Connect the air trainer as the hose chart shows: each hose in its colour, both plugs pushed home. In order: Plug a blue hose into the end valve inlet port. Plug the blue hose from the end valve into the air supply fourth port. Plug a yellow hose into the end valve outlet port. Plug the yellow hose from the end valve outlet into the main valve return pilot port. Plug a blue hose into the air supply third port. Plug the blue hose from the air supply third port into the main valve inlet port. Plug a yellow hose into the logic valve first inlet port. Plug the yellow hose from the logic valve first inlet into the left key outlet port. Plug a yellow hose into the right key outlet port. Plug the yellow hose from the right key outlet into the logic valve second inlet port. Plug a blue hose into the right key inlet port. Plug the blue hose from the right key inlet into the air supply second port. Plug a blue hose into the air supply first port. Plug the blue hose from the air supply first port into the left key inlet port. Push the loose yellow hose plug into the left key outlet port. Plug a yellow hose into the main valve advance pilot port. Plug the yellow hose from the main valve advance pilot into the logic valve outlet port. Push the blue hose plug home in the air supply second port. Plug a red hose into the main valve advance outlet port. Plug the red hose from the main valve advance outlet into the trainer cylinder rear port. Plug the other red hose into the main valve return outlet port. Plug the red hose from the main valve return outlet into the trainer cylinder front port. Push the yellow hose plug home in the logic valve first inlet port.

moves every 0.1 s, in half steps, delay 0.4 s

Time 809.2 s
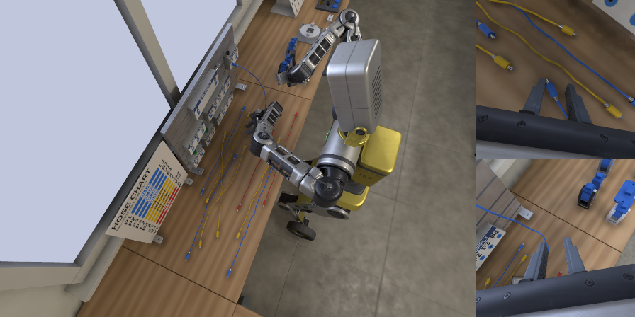C566 R538728451478577560594500535026e599675470 L494785414436577494491500600033e509713355

L500504500499500498467
hold
hold
hold
hold
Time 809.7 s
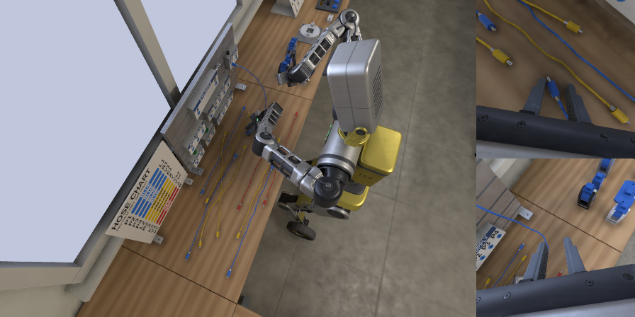C566 R538728451478576560594500535026e599675470 L494788413436576491486500599033e511715356

hold
hold
L498490501504502499500
L499474506509506498500
L497460515518512496500
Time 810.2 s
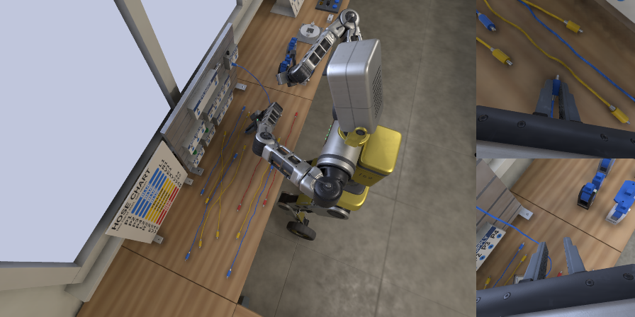C566 R538728451478577560594500535026e599675470 L494788413436576491486500599012e511715356

L499456524525518496500
L496460537530520497500
L493470549532520495500
L492480557532520495500
L493488559532522495500
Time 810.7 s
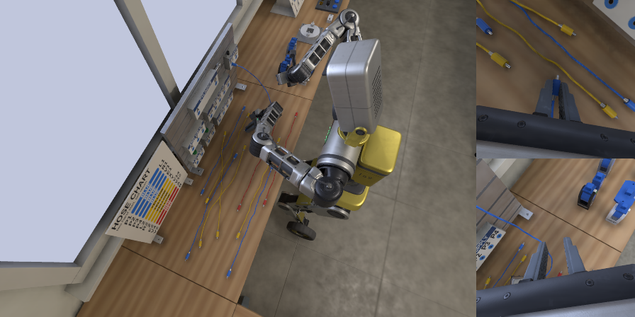C566 R538728451478577560594500535026e599675470 L494783415437578500491493599012e507711353

L494492561532522495500
L493492559532520495500
L493490559532520495500
L491490560532522495500
L493492559532522495500
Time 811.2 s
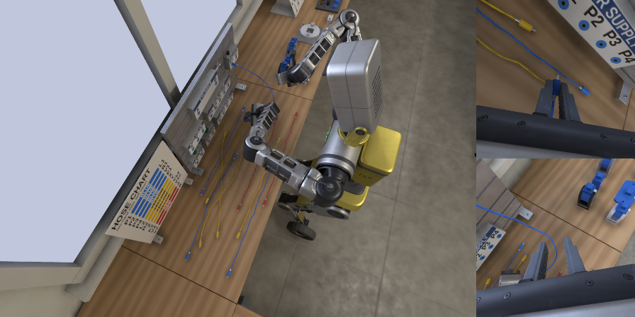C566 R538728451478577560594500535026e599675470 L492776428443575534509465593011e501707347

L495490555530520497500
L497492541523514497500
L497496525516510498500
L497498512
hold
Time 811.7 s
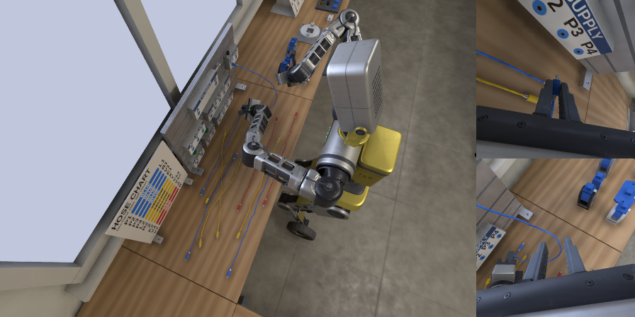C566 R538728451478577560594500535026e599675470 L490773445456562565524438575011e500712344

hold
hold
L485502507
L470502513499502498500
L464502516
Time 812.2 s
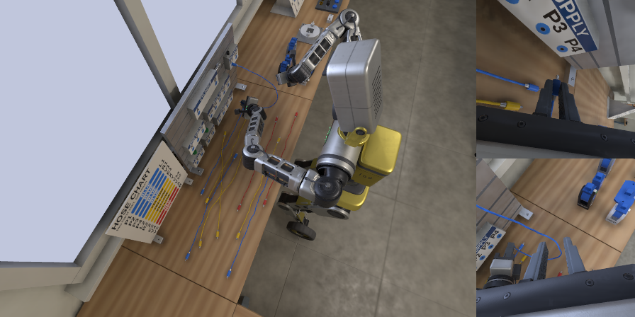C566 R538728451478577560594500535026e599675470 L489772451463554575528429565011e500716343

L467500516
L471500512
L477500510
L481500508
L483498508
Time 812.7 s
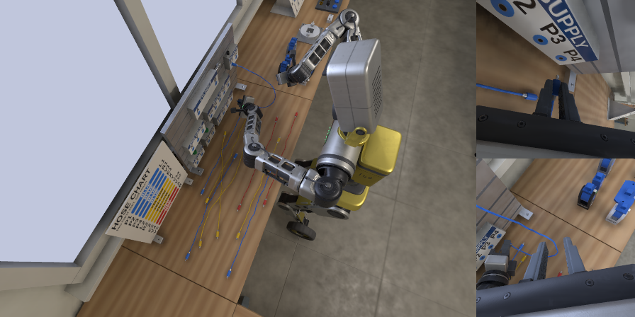C566 R538728451478577560594500535026e599675470 L484773454464555575528429565011e501715345

L483498508
L479500506
L475500510
L475500510
L476500509
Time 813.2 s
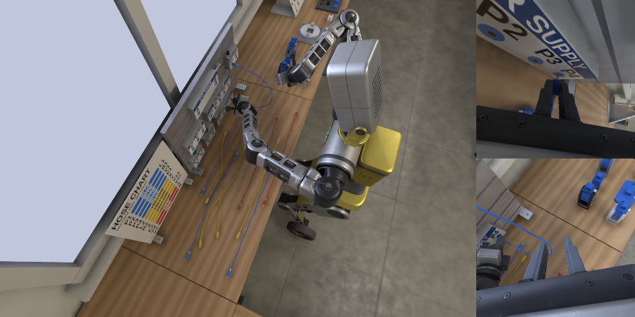C566 R538728451478577560594500535026e599675470 L478773457465555576528429565011e504715348

hold
R498502501 L493500501
L502500496
L505500496
hold
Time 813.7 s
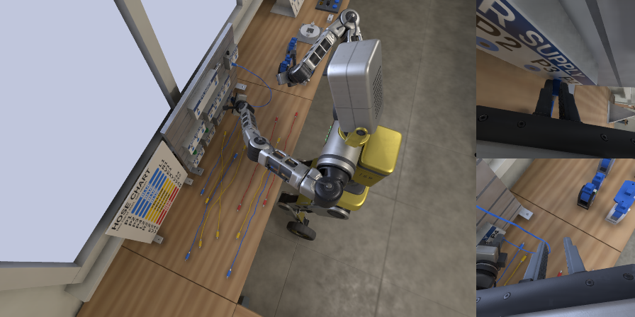C566 R538728451478576560594500535026e599675470 L476773457466556576528429565012e505714350

hold
hold
L505498496500500500515
hold
hold
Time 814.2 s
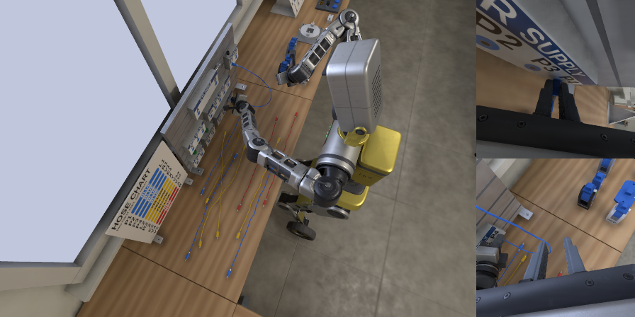C566 R538728452478577560594500535026e599675470 L476773457464555576529429565011e505715350

hold
R499502498500500500506 L502496493
R496504495 L508486478
R491508489 L511476453496494498500
R485512481500502500500 L510468426492482496500
R478518472500504500500 L499468404489474493500
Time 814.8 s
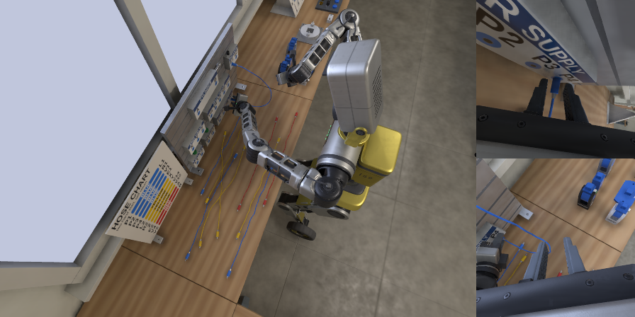C566 R538728451478577560594500535026e599675470 L477772457464555576529429565026e504715349

R473524465 L484476393487470493500e461458434
R470526462500504500500e436492474 L473486389485470491500e469458438
R469528461500504500500 L471488388485470491500
R468528459500504500500 L469490387485468491500
R467528458500504500500 L469492387484468492500
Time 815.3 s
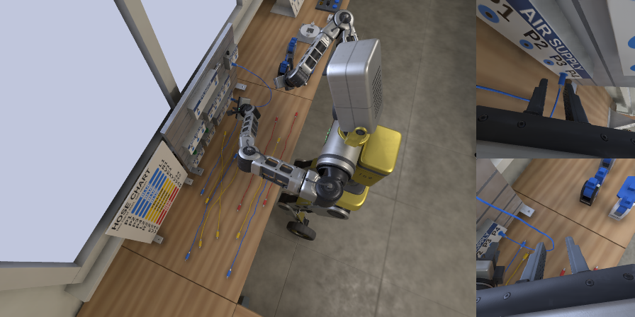C566 R535731447479576561594500533032e591675468 L479766441457559568519432571026e495708336

R468528459500504500500 L469490387484470492500
R469528458498504501500 L468492385485470491500
R469528458498504501500 L468494385487468493500
R468530459 L470496384484468492500e497474441
R468530459500502500500 L470496384484468492500
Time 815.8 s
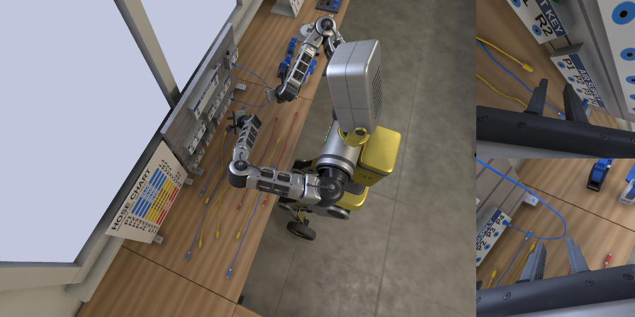C566 R526739436481576562596500530032e573675460 L471762411446570546492441581026e487699319

R468528459500504500500e453500450 L471498385485468491500
R468528459500504500500e457492445 L470502384485468491500
R468526459500504500500 L470502384485470491500
R469528458500504500500 L472504387485470491500
R468528459498504501500 L472506387484468492500
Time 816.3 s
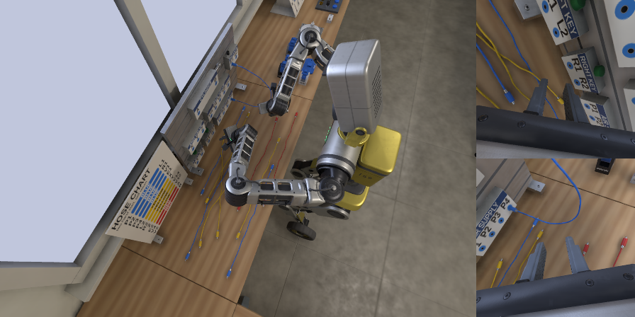C566 R518746426483577562596500526032e558679450 L464759383441578523468452582026e486693301

R468530459498504501500 L474508386484468492500
R468530459 L474510386487470493500e516496446
R468528459500502500500 L475512387487470493500
R468528459500504500500 L473512389487470493500
R471530459500504500500 L473514389484470492500
